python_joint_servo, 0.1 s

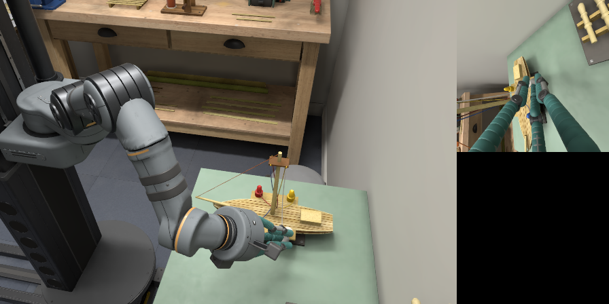R joints 26 13 51 97 58 61 46, 682 -175 105, 59 49 -64, 43 -86 -27, 15. Torso joints 705. Base. Camera 650 -666 801, -14 73 -67, 98 19 0
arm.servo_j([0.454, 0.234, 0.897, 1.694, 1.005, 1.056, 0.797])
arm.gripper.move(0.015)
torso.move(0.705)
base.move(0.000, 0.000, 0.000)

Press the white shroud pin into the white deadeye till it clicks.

arm.servo_j([0.488, 0.248, 0.972, 1.702, 1.066, 1.232, 0.617])
arm.gripper.move(0.007)
